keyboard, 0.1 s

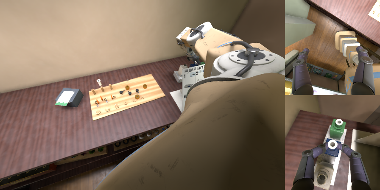R 411 521 697, 60 74 31, 47 -2 -88, 12, tips 0 -15 145, 0 14 146. L -462 189 -80, 0 100 0, 67 0 74, 126, tips 0 75 146, 0 -74 147. Base. Head -48 53. Camera 1470, 0 80 59, 100 0 0

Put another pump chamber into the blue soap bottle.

R> s1 x12
